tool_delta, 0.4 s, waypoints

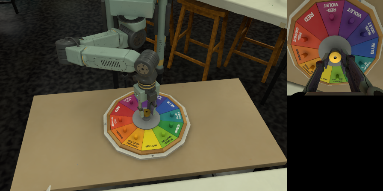R 15 759 651, 1 100 0, 85 -1 53, 33. Base. Camera 830, 0 72 70, 100 0 0

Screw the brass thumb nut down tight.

R501500500500500600489 B500500500
